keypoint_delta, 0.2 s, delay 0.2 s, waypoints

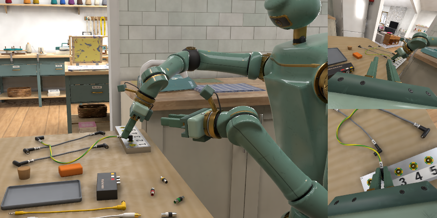R -127 347 1201, -47 88 -4, -9 0 100, 9. L 16 233 941, -80 8 60, 60 -6 80, 24. Camera 1192, 0 21 98, 100 -1 0

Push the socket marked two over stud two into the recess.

R504519500505503509507503492 L500501499499498501499499501
